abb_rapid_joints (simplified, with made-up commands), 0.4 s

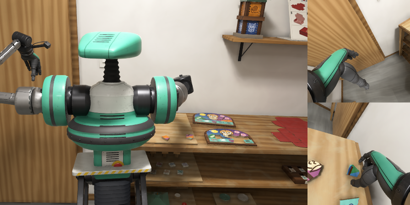R joints 98 34 -108 53 128 -44 -46, 687 -201 47, 2 1 -100, 66 75 2, 45, tips 15 5 124, 15 88 126, 6 44 74, -10 40 66, -21 39 59. L joints 90 88 -47 115 87 -88 27, 447 373 329, 1 0 -100, -100 0 -1, 96, tips 15 12 123, 21 -106 124, 4 -106 125, -13 -107 122, -28 -104 102. Torso joints 216. Base. Camera -942 15 681, 93 -17 -33, -16 -99 5
T_ROB_R: MoveAbsJ [98.3,34.1,-107.9,53.2,127.6,-44.0,-45.7], v10, fine, tool0;
T_ROB_R: g_MoveTo 45.5;
T_ROB_R: Set_thumb [15.1,5.4,124.4];
T_ROB_R: Set_index [15.1,88.0,125.6];
T_ROB_R: Set_middle [6.2,43.7,73.9];
T_ROB_R: Set_ring [-9.8,40.3,66.0];
T_ROB_R: Set_little [-21.4,39.0,59.5];
T_ROB_L: MoveAbsJ [90.4,87.8,-46.7,115.4,87.5,-88.0,27.2], v10, fine, tool0;
T_ROB_L: g_MoveTo 96.0;
T_ROB_L: Set_thumb [15.1,12.0,123.1];
T_ROB_L: Set_index [21.1,-105.7,124.2];
T_ROB_L: Set_middle [4.0,-106.2,125.3];
T_ROB_L: Set_ring [-12.5,-106.9,121.6];
T_ROB_L: Set_little [-28.1,-104.4,102.2];
Set_torso [216.1];
Set_base [0.0,0.0,0.0];

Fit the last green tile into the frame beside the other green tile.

T_ROB_R: MoveAbsJ [96.4,33.6,-107.0,51.8,127.8,-43.7,-47.3], v20, fine, tool0;
T_ROB_R: g_MoveTo 41.0;
T_ROB_R: Set_thumb [15.1,10.4,124.4];
T_ROB_R: Set_index [15.2,83.5,125.6];
T_ROB_R: Set_middle [6.2,43.6,73.6];
T_ROB_R: Set_ring [-9.9,40.6,66.3];
T_ROB_R: Set_little [-20.8,39.4,59.6];
T_ROB_L: MoveAbsJ [90.4,87.7,-46.7,115.4,87.4,-88.1,27.2], v10, fine, tool0;
